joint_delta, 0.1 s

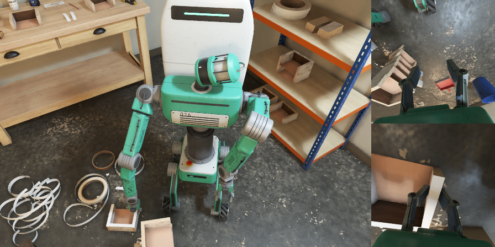R joints 48 12 6 47 59 -4 -78, 303 -393 55, 0 0 -100, -9 100 0, 19. L joints 122 -5 20 126 52 21 -37, 372 162 494, 17 0 -99, 0 100 0, 59. Torso joints 19. Base. Camera 1123 79 1832, -69 -10 -72, -14 99 -1

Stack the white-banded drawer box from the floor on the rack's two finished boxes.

R506435418493569482654481 B500500500
